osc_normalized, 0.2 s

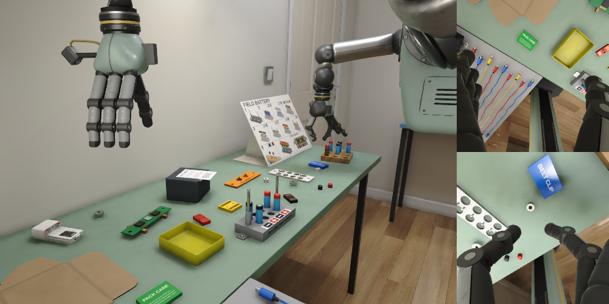R 392 -472 140, 0 0 -100, -72 -69 0, 28, tips 0 -24 145, 23 101 131, 0 22 146, -23 101 131. L 521 398 325, 0 0 -100, 35 -94 0, 126, tips 0 76 145, 23 -74 147, 0 -74 147, -23 -74 147. Base. Camera 129 783 428, 46 -85 -27, -88 -47 -1

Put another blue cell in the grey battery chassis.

[-0.002, -0.294, -0.039, 0.001, -0.002, -0.020, 0.55, 0.000, 0.000, 0.000, 0.000, 0.000, 0.000, 0.000, 0.000, 0.000, 0.000, 0.000, 0.000, 0.000, 0.000, 0.000, 0.000, 0.000, 0.000, -1.00, 0.000, 0.000, 0.000, 0.000, 0.000, 0.000, 0.000, 0.000, 0.000, 0.000, 0.000, 0.000, 0.000, 0.000, 0.000]
